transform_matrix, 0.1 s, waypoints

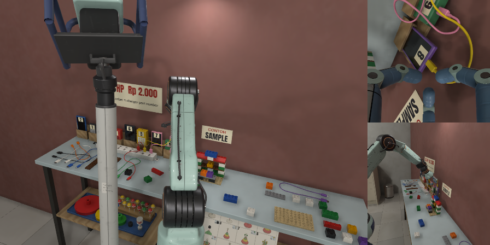R 668 92 205, 59 -13 -79, 78 -17 61, 23, tips 0 -19 133, 17 10 133, -17 10 132. Base. Camera -644 -75 829, 91 12 -39, 14 -99 4
matrix: 0.211 0.776 0.594 0.668 0.977 -0.169 -0.126 0.092 0.003 0.607 -0.795 0.205; gripper: 0.023; thumb: 0.000 -0.019 0.133; index: 0.017 0.010 0.133; middle: -0.017 0.010 0.132
base: 0.000 0.000 0.000

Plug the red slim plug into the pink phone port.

matrix: 0.218 0.773 0.596 0.622 0.976 -0.172 -0.133 0.112 0.000 0.610 -0.792 0.205; thumb: 0.000 -0.018 0.133
